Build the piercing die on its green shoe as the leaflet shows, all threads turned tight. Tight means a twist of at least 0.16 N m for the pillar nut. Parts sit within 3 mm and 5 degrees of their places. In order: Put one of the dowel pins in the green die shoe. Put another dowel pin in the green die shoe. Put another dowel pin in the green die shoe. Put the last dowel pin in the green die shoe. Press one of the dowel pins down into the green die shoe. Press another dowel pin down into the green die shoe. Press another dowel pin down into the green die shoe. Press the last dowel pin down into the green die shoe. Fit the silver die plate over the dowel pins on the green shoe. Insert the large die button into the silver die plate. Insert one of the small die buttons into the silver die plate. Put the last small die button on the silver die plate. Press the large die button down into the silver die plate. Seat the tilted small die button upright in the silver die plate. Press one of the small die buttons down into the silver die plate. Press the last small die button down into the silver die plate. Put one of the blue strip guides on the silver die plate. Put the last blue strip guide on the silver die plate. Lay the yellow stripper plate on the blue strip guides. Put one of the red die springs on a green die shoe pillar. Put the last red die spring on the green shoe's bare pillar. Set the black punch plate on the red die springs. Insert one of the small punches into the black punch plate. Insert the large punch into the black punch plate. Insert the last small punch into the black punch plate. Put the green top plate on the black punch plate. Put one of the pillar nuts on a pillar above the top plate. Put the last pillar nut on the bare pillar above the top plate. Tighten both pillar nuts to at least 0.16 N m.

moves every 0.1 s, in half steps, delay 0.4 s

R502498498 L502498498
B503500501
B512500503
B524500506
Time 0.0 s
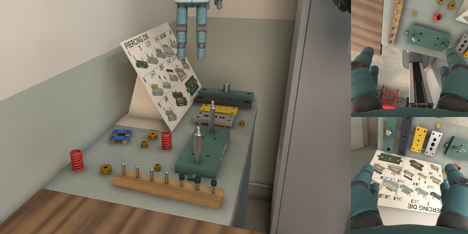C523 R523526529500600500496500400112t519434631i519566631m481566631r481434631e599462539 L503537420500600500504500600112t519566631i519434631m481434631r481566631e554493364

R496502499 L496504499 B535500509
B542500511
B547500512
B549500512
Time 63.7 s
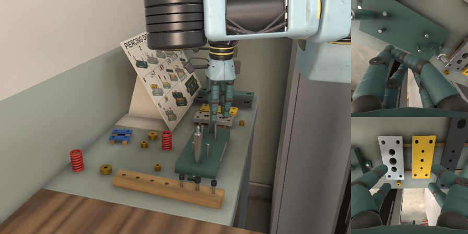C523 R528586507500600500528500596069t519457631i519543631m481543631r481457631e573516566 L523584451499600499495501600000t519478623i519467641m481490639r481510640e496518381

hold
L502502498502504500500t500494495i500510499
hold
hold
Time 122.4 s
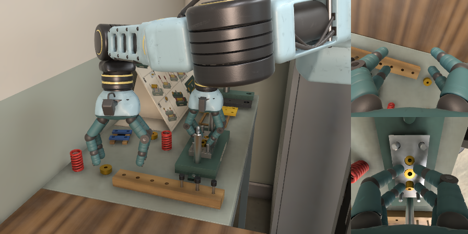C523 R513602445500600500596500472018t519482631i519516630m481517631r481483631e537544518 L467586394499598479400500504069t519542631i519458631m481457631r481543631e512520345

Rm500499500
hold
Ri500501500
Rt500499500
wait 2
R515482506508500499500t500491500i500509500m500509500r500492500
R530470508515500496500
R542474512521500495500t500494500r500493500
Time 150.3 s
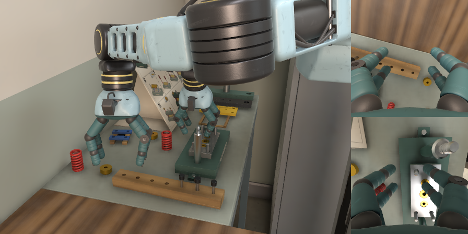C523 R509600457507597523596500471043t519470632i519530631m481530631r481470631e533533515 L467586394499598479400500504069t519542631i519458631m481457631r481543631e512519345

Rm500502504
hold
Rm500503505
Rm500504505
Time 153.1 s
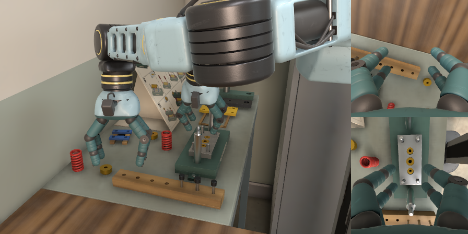C523 R511588438510594531596500471043t519470632i519530631m481530632r481470631e531527494 L467586394500598479400500504069t519542631i519458631m481457631r481543631e512519345

hold
R507478521498486500500t500495500i500506500m500505500r500495500 L495504535
R513456546494470501500t500487500i500513500m500513500r500487500e489460558 L489508573
R524446587490448502500e491440613 L480514617
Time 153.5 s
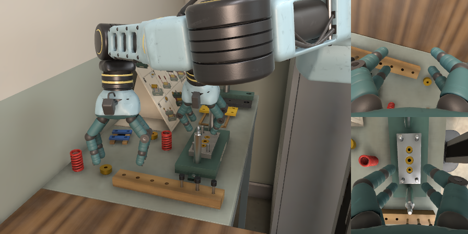C523 R511588438510595531596500471043t519470632i519530631m481530631r481470631e531526492 L467586394499598479400500504069t519542631i519458631m481457631r481543631e512519345

R531450623486434502500 L474516646
R539464646484424499500 L471520662
R545478655483418497500 L470524669
R545490659485416494500 L469528667
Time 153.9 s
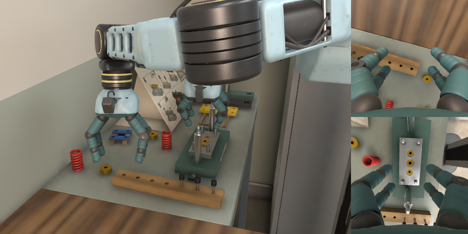C523 R512584441506595530598500480059t519462632i519537632m481537631r481463632e530525496 L466587400500598479400500504069t519542631i519457631m481457631r481543631e509520348

R545500659485416492500i500501500 L469530665
R543510659487416492500 L472534658
R543522659486416490500 L475538648
R543534655488418488500 L480542617
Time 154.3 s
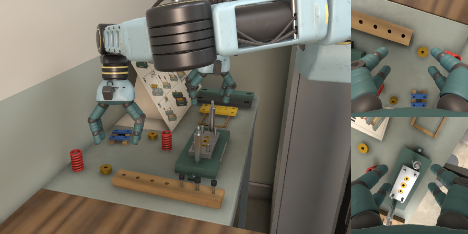C523 R517579464495598521597501523069t519457632i519542631m481542631r481457631e532516523 L460591426500598479400501503069t519542631i519457631m481457631r481543631e499523369

R542546649490420487500 L486544581
R537562632492424487500 L494532541
R531574610494430487500
R522578576496444490500 L498506500
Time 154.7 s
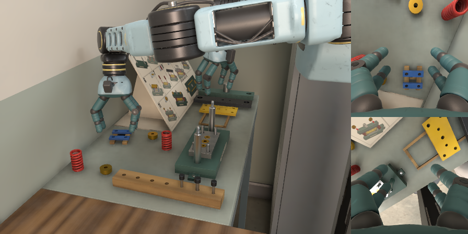C523 R524581490492599508576501565069t519457632i519543631m481542631r481457631e552516553 L455596452501598479400502503069t519542631i519457631m481457631r481543631e497527398

R513570546499458492500
R507548521
hold
hold
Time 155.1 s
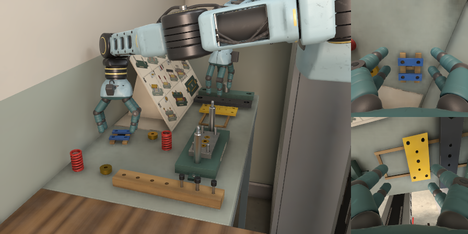C523 R530591512498600500542501591069t519457632i519543631m481542631r481457631e577519568 L454601460500598479400501504069t519542631i519457631m481457631r481543631e501530414

hold
hold
hold
hold
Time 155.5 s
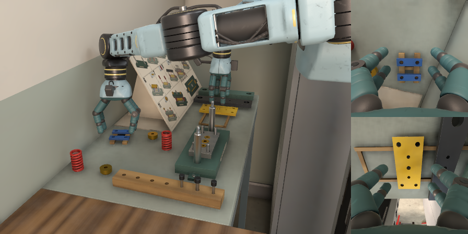C523 R531599516500600499529500596069t519457632i519543631m481542631r481457631e581521569 L453602460500598479400500504069t519542631i519457631m481457631r481543631e501530414

R497498494 L503500493
hold
hold
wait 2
L501514496
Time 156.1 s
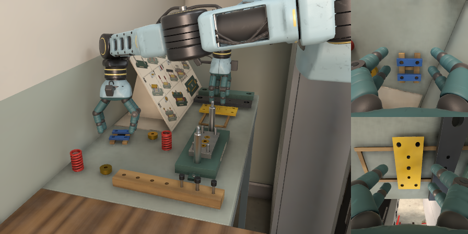C523 R531599516500600500529500596069t519457632i519543631m481542631r481457631e581521569 L453602460499598479400500504069t519542631i519457631m481457631r481543631e501530414

L501530496
L501542496
L503542495
L503528495
hold
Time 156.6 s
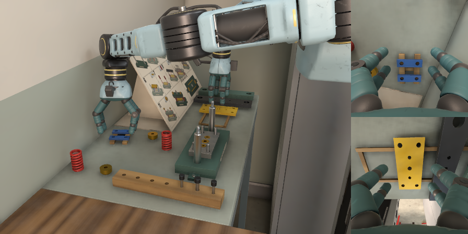C523 R530599516500600500529500596069t519457632i519543631m481542631r481457631e581521569 L453602460499598479400500504069t519542631i519457631m481457631r481543631e501531413

hold
L502500498
hold
hold
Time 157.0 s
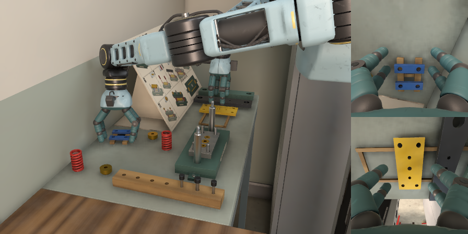C523 R530599516500600500529500596069t519457632i519543631m481542631r481457631e581521569 L453609460500598479400500504069t519542631i519457631m481457631r481543631e503534416

hold
Lt500489500i500511500m500512500r500489500
Lt500497500i500505500m500505500r500494500
Lt500498500m500503500
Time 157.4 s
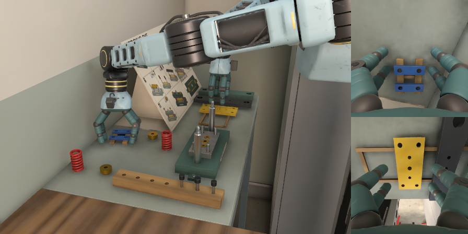C523 R530599516500600500529500596069t519457632i519543631m481542631r481457631e581521569 L453610460500598479400500504069t519542631i519457631m481457631r481543631e503534416

Lt500495500i500505500m500505500r500495500
Lt500495500m500505500
Lt500495500m500501500r500499500
Lt500499499i500503499m500505499r500495499
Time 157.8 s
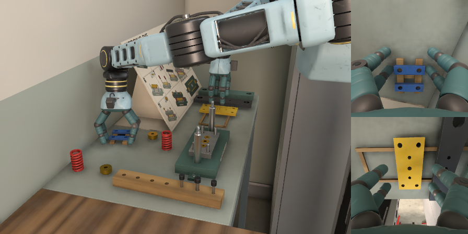C523 R530599516500600500529500596069t519457632i519543631m481542631r481457631e581521569 L453610460499598479400500504057t519536632i519463631m481463631r481537631e503534416

Lt500496499i500507499m500510499r500490499
L501494496t500495498i500510498m500513498r500487498
L503490495
L510470496500502500500t500502501i500496501m500504500r500496500
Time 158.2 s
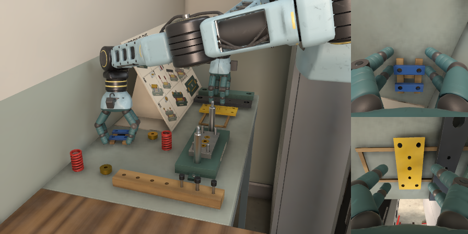C523 R530599516500600500529500596069t519457632i519543631m481542631r481457631e581521569 L453610460499598479400500504049t519532632i519467631m481464631r481536631e503534416

L524444496500504500500i500493501m500505500
L555424491500508500500m500506500r500495500
L599420486500512500500r500494500
L639430480500516500500m500507499r500493500
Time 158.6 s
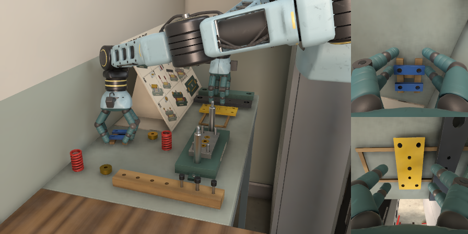C523 R530599516500600500529500596069t519457632i519543631m481542631r481457631e581521569 L453609460499598479400500504036t519528630i519476630m481465631r481535631e503534416

L664444476500518498500m500508499r500492500
L674458477500518498500m500509499r500491500
L678472476499518496500r500490499
L675484479499516496500m500510499
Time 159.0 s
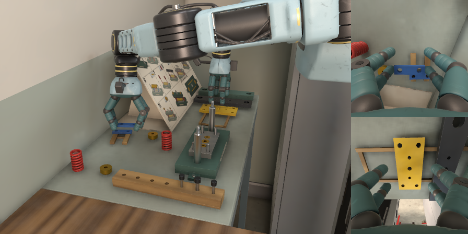C523 R530599516500600499529500596069t519457632i519543631m481542631r481457631e581521569 L463598459497598479400499509046t519531631i519469631m481465631r481535631e498529405

L671498479497516496500r500489499
L647514481497514496500m500511499r500489498
L609532485498512498500r500488498
L567534489m500512498r500487498
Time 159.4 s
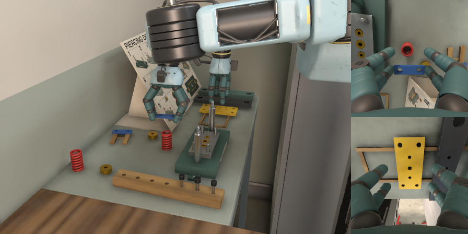C523 R530599516500600500529500596069t519457632i519543631m481542631r481457631e581521569 L491591456494598480402498519046t519531631i519469631m481465631r481535632e496526392

L534526495500504498500m500513498r500487498
Lm500514498
Lr500486497
Lm500515498
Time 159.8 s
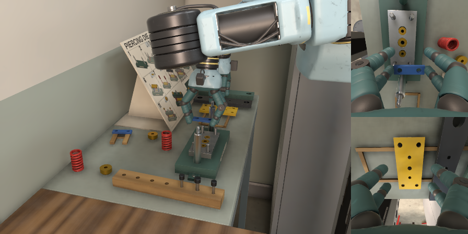C523 R530599516500600500529500596069t519457632i519543631m481542631r481457631e581521569 L513593453493598480404499527046t519531631i519469631m481465632r481534632e496528391

Lm500516497r500485497
hold
L500500498504500497500m500517497r500484497
L500502498508502497500m500518497
L500504498
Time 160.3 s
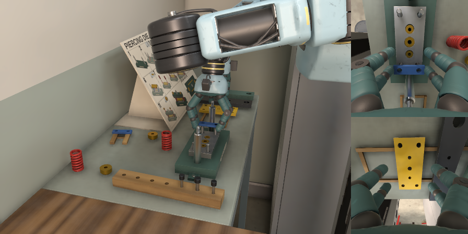C523 R530599516500600500529500596069t519457632i519543631m481542631r481457631e581521569 L516596453494598480404500528046t519531631i519469631m481465631r481534631e497530392

L502506498m500519496r500483496
L502508498
L502508498m500520496r500482496
L502506498m500520496r500481496
Lm500521496
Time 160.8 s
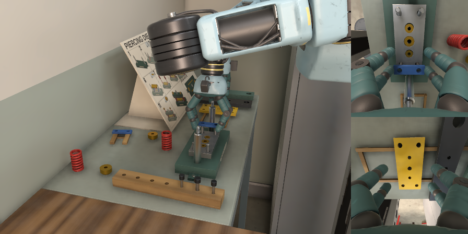C523 R530599516500600500529500596069t519457632i519543631m481542631r481457631e581521569 L516596453495598483404500529046t519531631i519469631m481465631r481534631e497531390

Lm500521495r500480496
Lm500522495
Lr500479496
Lm500522495
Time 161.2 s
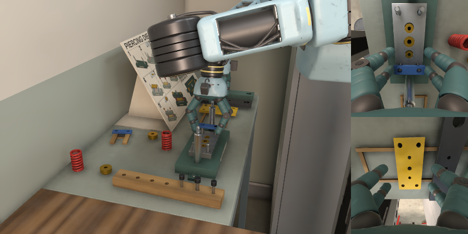C523 R530599516500600500529500596069t519457632i519543631m481542631r481457631e581521569 L516598453495598483404500529046t519531631i519469631m481466631r481534631e497531390

L502508498m500523495r500478496
L502522498500498500500r500477495
L502528498m500524494
Lr500476495
L502510498m500525494
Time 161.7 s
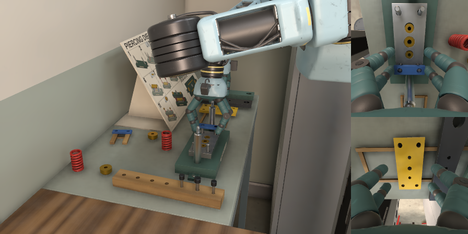C523 R530599516500600500529500596069t519457632i519543631m481542631r481457631e581521569 L516598453495598483404500529046t519531631i519469631m481466631r481534631e497531390

L502502498r500475494
hold
Lm500526494r500474494
Lm500526493
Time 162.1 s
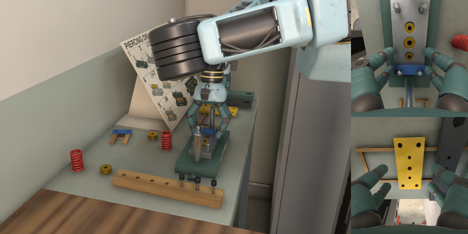C523 R530599516500600500529500596069t519457632i519543631m481542631r481457631e581521569 L516601453495598483404500528046t519531631i519469631m481466631r481534631e497533390

Lm500527493r500473494
Lt500511500i500489500m500516497r500484497
Lm500515497r500485497
Lm500514497r500486497
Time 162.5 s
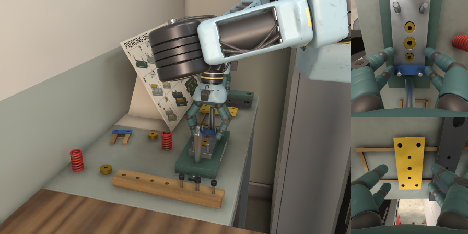C523 R530599516500600500529500596069t519457632i519543631m481542631r481457631e581521569 L516602453495598483404500528046t519531631i519469631m481466631r481534631e497533390

Lm500512498r500487498
Lm500511498r500489498
Lm500510498r500490498
Lm500508499r500492499
